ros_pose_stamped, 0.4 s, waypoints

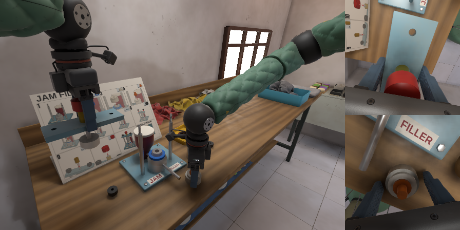R 607 -41 23, 0 0 -100, 67 -74 0, 70. L 726 219 262, 0 0 -100, -100 0 0, 58. Base. Camera 330 309 443, 68 -61 -42, -66 -75 2
right_pose: {position: {x: 0.6067, y: -0.0409, z: 0.0227}, orientation: {x: -0.932, y: -0.362, z: 0.000, w: 0.001}}
right_gripper: {position: 0.0700}
left_pose: {position: {x: 0.7261, y: 0.2194, z: 0.2622}, orientation: {x: 0.707, y: -0.707, z: -0.001, w: 0.000}}
left_gripper: {position: 0.0578}
base: {forward: 0.0000, left: 0.0000, turn_left: 0.000}

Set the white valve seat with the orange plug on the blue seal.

right_pose: {position: {x: 0.6067, y: -0.0409, z: 0.0167}, orientation: {x: -0.934, y: -0.357, z: -0.002, w: 0.000}}
right_gripper: {position: 0.0300}
left_pose: {position: {x: 0.7263, y: 0.2189, z: 0.2633}, orientation: {x: 0.707, y: -0.707, z: -0.002, w: 0.000}}
left_gripper: {position: 0.0478}
base: {forward: 0.0000, left: -0.0001, turn_left: -0.001}
